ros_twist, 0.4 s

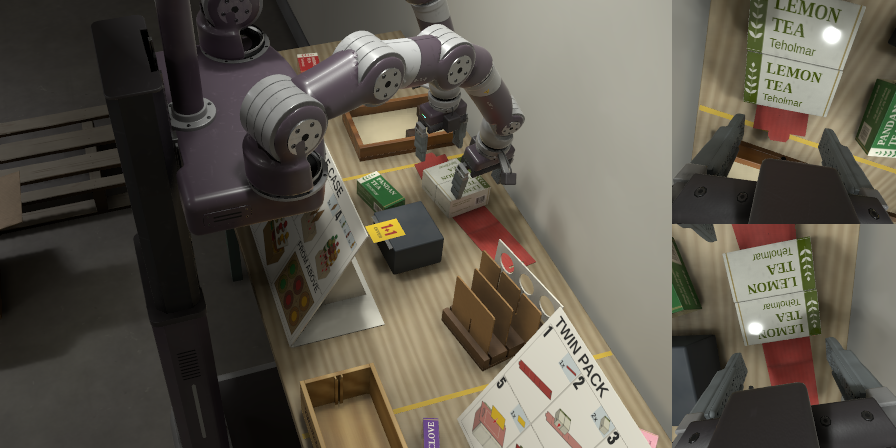R 524 20 96, -3 21 -98, 98 18 0, 93. L 497 164 88, 1 0 -100, -99 -17 -1, 88. Base. Camera -157 -1161 1316, 21 67 -71, 95 -30 0

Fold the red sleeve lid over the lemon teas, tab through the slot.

right_twist: {linear: {x: 0.034, y: -0.207, z: -0.032}, angular: {x: -0.27, y: -0.04, z: -0.02}}
right_gripper: {position: 0.093}
left_twist: {linear: {x: 0.003, y: -0.016, z: 0.006}, angular: {x: 0.00, y: 0.00, z: 0.00}}
left_gripper: {position: 0.083}
cmd_vel: {linear: {x: 0.000, y: 0.000}, angular: {z: 0.000}}
